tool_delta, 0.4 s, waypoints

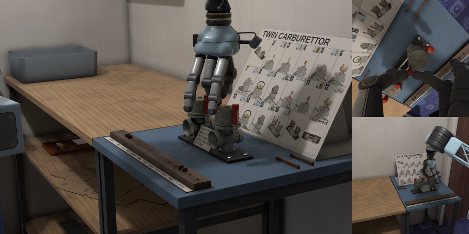R 96 297 1379, 0 100 1, -47 1 -88, 7, tips 0 -16 158, 30 104 171, 0 14 161, -30 105 171. Base. Camera 1232, -1 24 97, 100 3 0

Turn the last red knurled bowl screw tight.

R497500497499500467502t500499500i500502499m500501500r500501500 B500500500
